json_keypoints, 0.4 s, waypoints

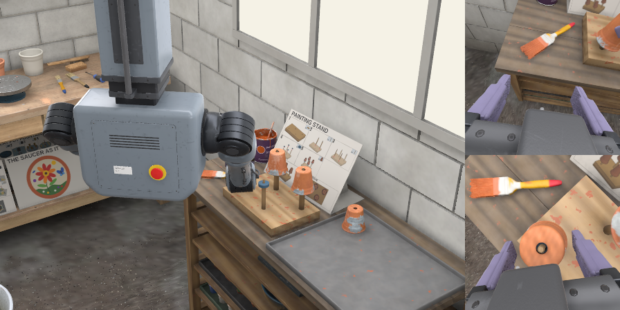R 706 -168 1000, 46 5 -89, 12 -99 0, 86. L 711 133 1020, 50 -58 -65, -76 -65 -1, 94. Base. Camera -1544 -476 2300, 87 13 -48, 14 -99 -1
{"right": {"points": [650.1, -174.6, 1106.5, 699.4, -115.5, 1000.2, 711.8, -221.1, 1000.4]}, "left": {"points": [650.4, 201.7, 1097.1, 667.4, 95.4, 1019.3, 753.7, 169.8, 1020.0]}, "base": [0.0, 0.0, 0.000]}

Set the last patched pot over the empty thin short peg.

{"right": {"points": [634.3, -192.2, 1176.8, 687.6, -132.5, 1070.8, 695.2, -246.2, 1071.9]}, "left": {"points": [650.4, 201.7, 1097.1, 667.3, 95.3, 1019.4, 753.7, 169.7, 1020.0]}}
